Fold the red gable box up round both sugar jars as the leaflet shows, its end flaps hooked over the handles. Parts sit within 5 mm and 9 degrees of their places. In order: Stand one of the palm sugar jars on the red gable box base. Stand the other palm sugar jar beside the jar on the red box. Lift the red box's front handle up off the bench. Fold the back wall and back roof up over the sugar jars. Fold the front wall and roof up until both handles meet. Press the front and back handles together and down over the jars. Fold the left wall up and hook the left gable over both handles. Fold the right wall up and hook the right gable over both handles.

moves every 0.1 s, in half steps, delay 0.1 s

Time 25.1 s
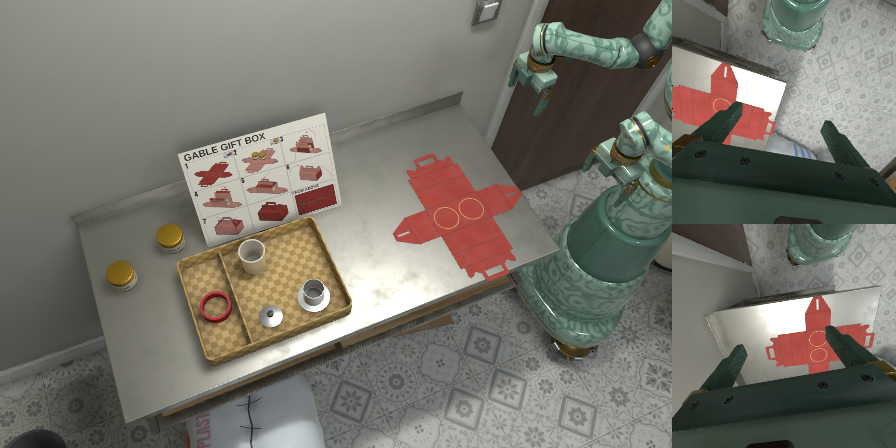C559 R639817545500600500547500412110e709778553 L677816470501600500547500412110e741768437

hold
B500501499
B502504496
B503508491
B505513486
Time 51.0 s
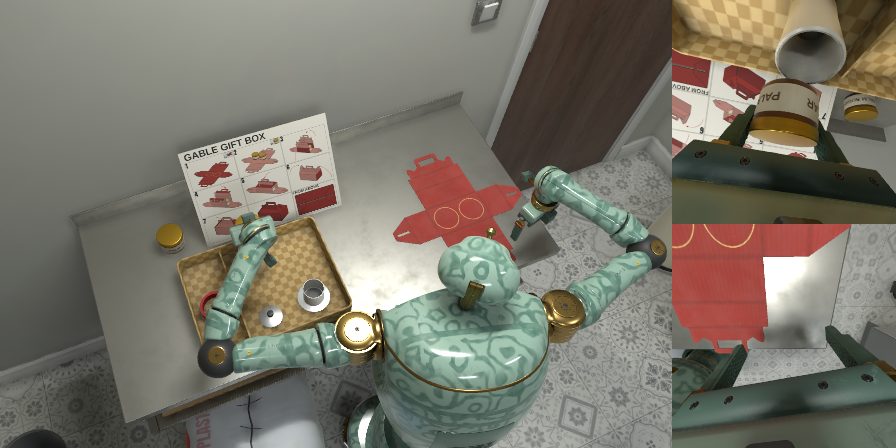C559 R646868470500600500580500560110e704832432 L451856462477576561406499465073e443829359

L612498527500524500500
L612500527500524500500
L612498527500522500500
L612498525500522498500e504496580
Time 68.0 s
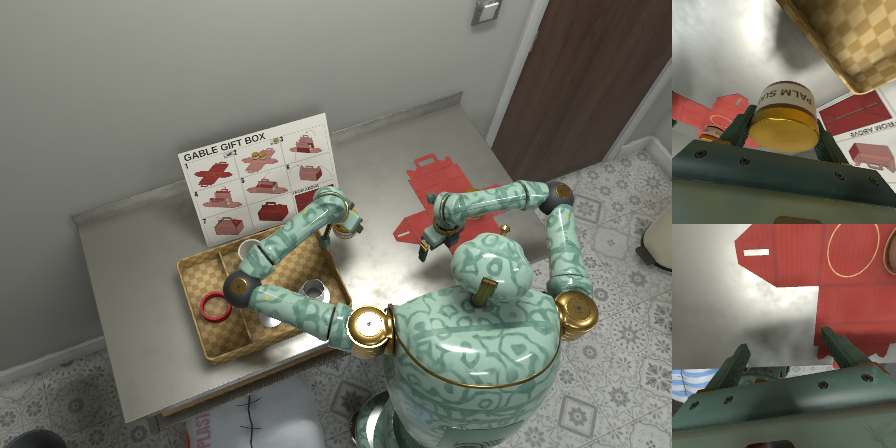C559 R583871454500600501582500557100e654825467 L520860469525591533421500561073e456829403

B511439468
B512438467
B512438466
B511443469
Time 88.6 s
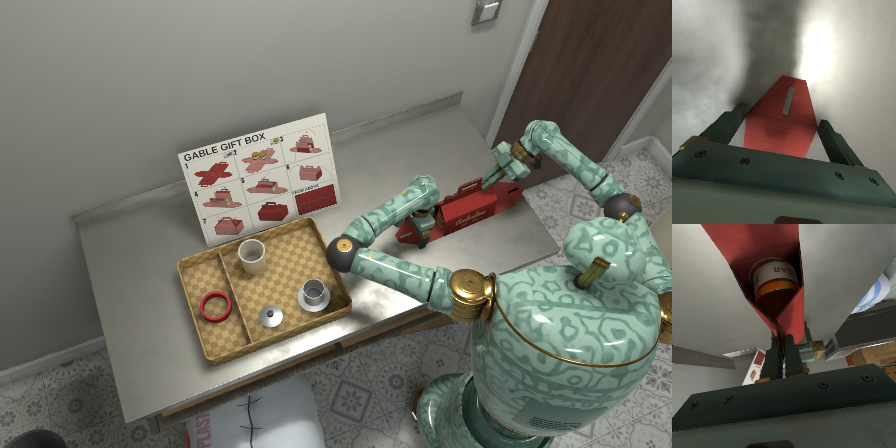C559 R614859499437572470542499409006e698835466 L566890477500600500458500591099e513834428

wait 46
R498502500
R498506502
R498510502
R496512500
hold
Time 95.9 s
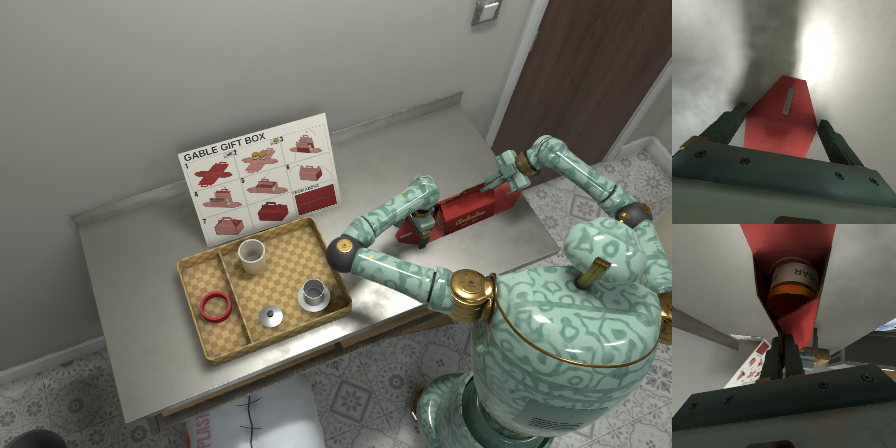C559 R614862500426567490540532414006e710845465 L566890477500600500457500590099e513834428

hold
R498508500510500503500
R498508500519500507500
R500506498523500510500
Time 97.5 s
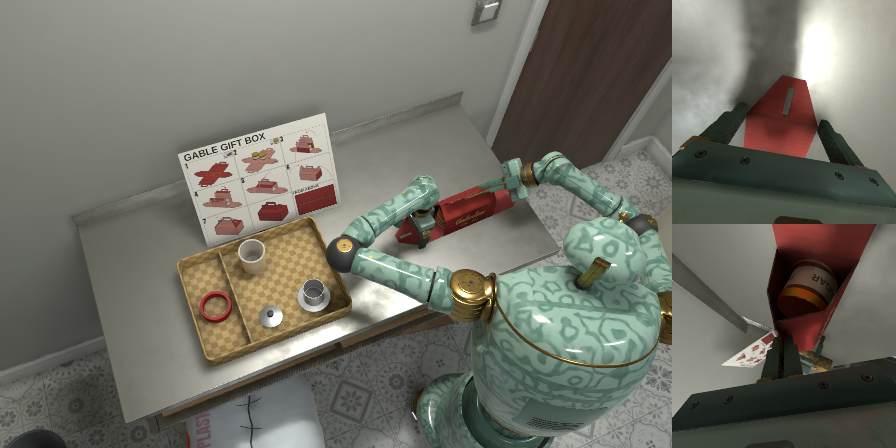C559 R614863500419558507535558427004e717854462 L566890477500600500457500590099e513834428

R496514506
hold
hold
hold
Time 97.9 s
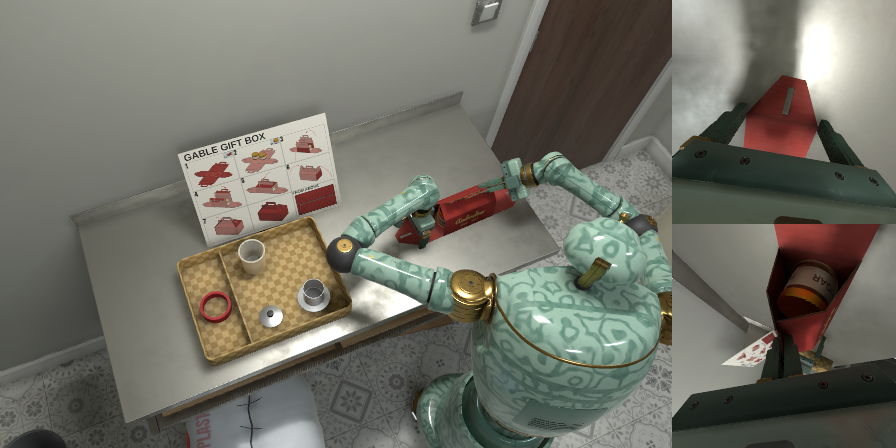C559 R614863500418557507535559427004e717855462 L566890477500600500457500590099e513834428

R496518504
R496520506
R495522508
R495522508
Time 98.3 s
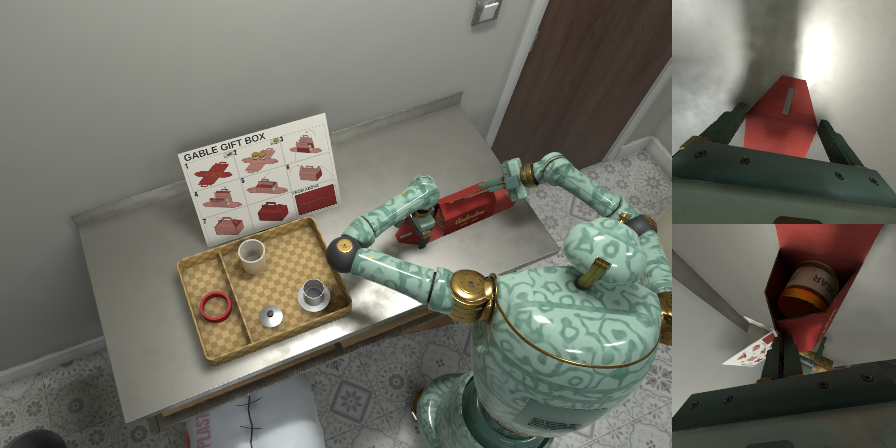C559 R613863500418557508535559427004e717855462 L566890477500600500457500590099e513834428

R496524506
R496524504
hold
R498520502
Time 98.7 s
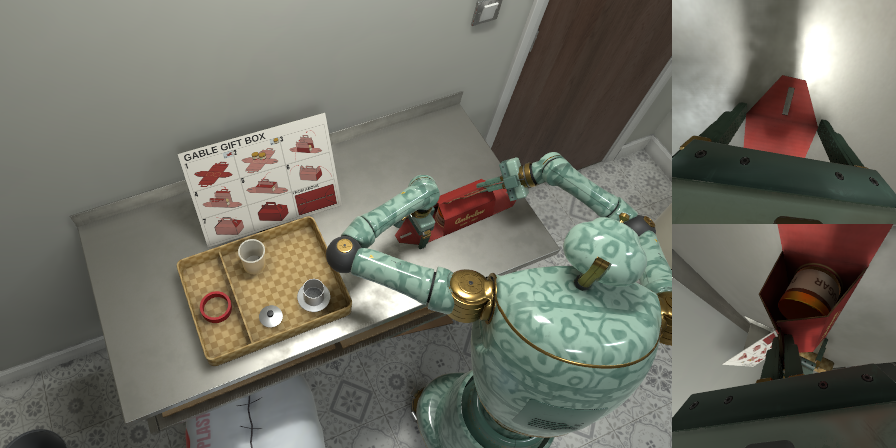C559 R613864501418556508534560428004e716856462 L566890477500600500457500590099e513834428

hold
hold
R500518500485500491500
R500518500475500486500
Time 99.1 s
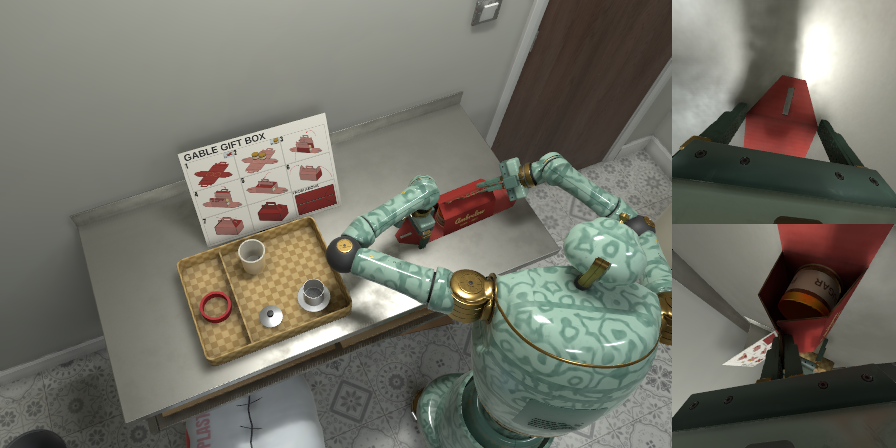C559 R613864501418557507534559427004e716856462 L566890477500600500457500590099e513834428

R500518498471500484500
R502518498471500482500
R502520496471500482500
R502520498473500482500
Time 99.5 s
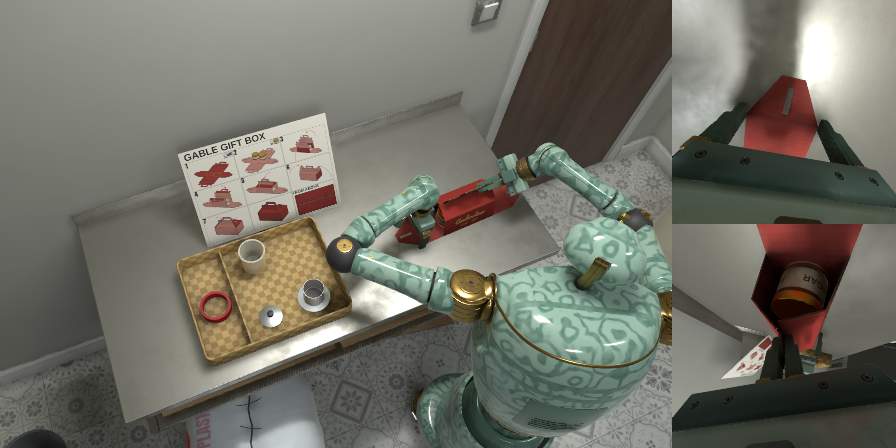C559 R613864501423563495539542418005e712850464 L566890477500600500457500590099e513834428

R502522498473500482500
R502522498470500480500
R502524498470500480500
R502524498472502480500
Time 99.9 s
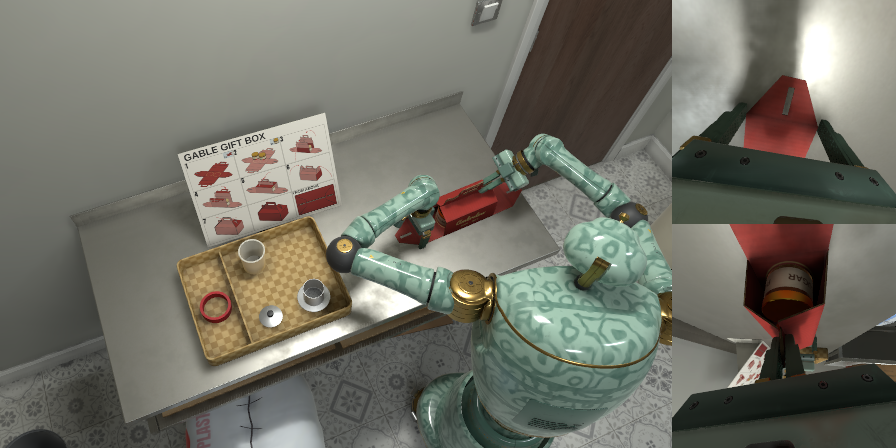C559 R613865500429568482542522412006e707845465 L566890477500600500457500590099e513834428

R502526498473502482500
R502526498475500484500
R502528500485500487500
R502524500495500492500
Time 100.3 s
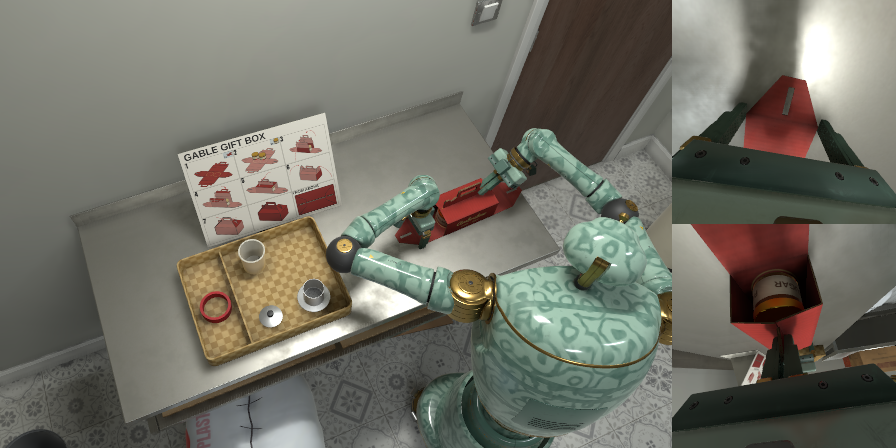C559 R613867500435570469544501410004e699841465 L566890477500600500457500590099e513834428

R502520500
hold
hold
hold
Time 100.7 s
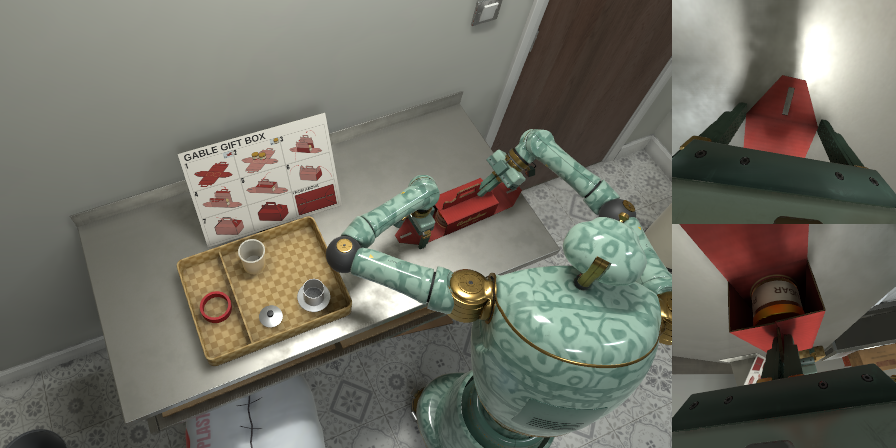C559 R613869500436570468544500410004e697842465 L566890477500600500457500590099e513834428

L502492500500500500500
R500508502 L504478500500498500500
L510460503
L519446509
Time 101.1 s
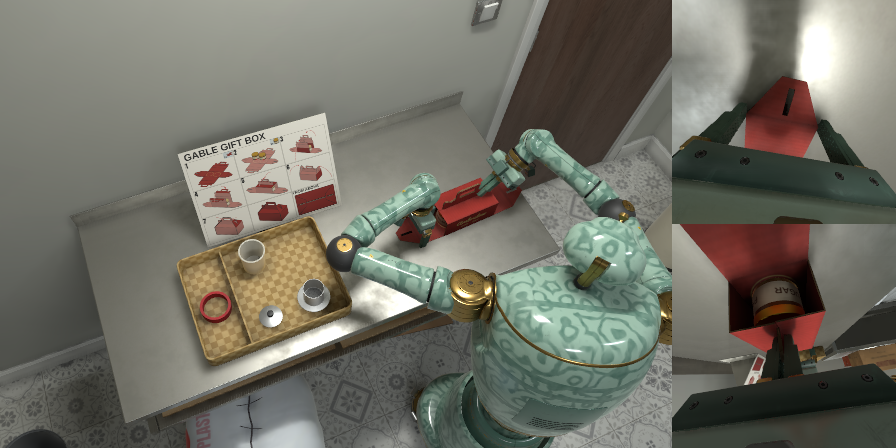C559 R613869500436570468544500410004e697842465 L567887477499600499456500590099e513834428

L531442516
L540448519
L544462521
L540474519502500498511
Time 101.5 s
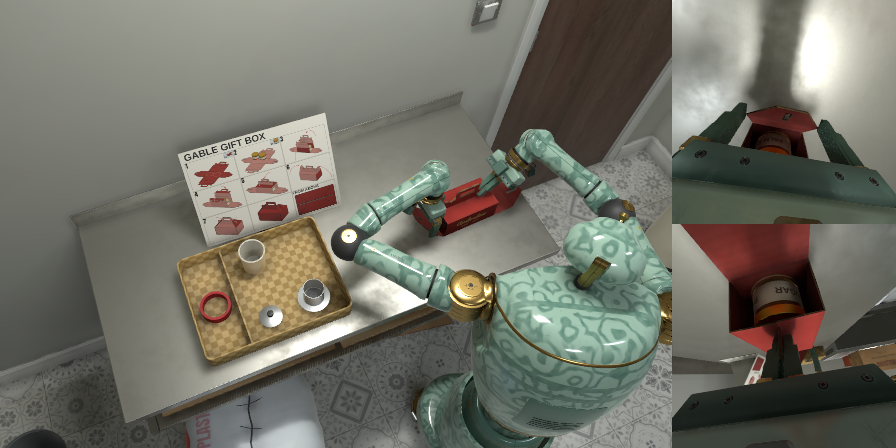C559 R613869500436570468544500410004e697841465 L573876480499600499456501590099e516831435

L525488512
hold
hold
L496500498502500498500
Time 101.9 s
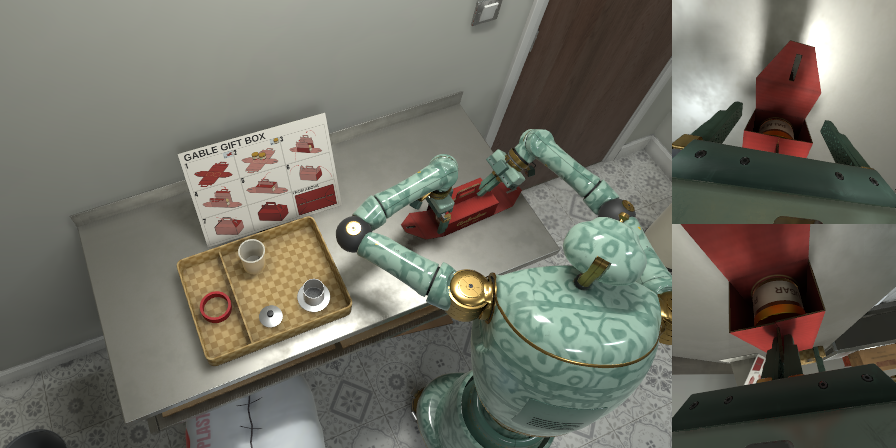C559 R613869500436570468544500410004e697841465 L577874482500600500456500590110e519830440

L483506491505500490500
L467514483510500479496
L454520475514500473500
L450520474516500469493
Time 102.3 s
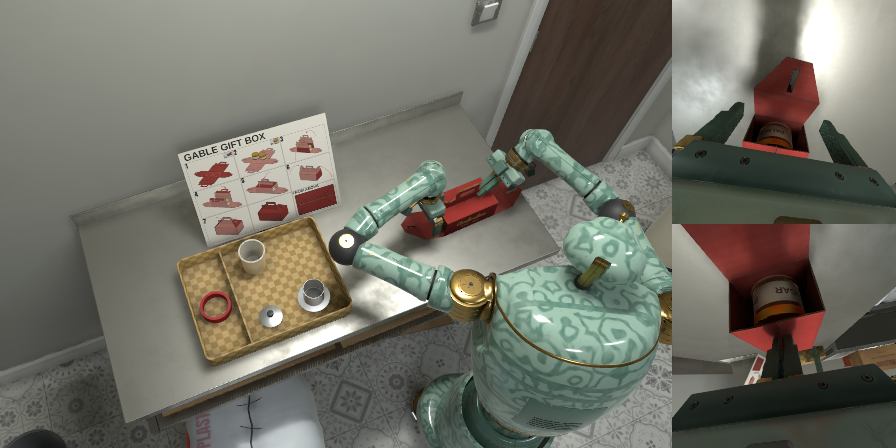C559 R613869500436570468544500410004e697841465 L572876480510599505456500590106e515831432

L448520476516500467500
L448522476517502467474
L454524477517502467500e493488388
L458526481516500467477e501496408
